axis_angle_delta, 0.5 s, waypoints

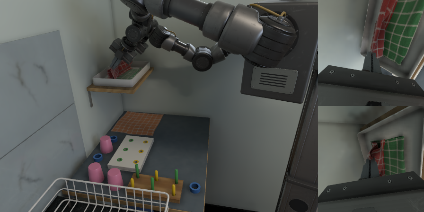R 779 -64 1242, 67 7 -74, -71 -23 -66, 2. L 725 112 1241, 66 7 -75, -72 -23 -66, 2. Base. Camera -3 888 1531, 48 -76 -44, -86 -52 -3

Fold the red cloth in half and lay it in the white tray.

right position: -2.5 -0.7 -2.5; rotation: -0.32 0.95 0.02 4.0; gripper: 0.0
left position: -2.4 -0.8 -2.4; rotation: -0.39 0.92 0.01 3.9; gripper: 0.2
base: 0.0 0.0 0.0
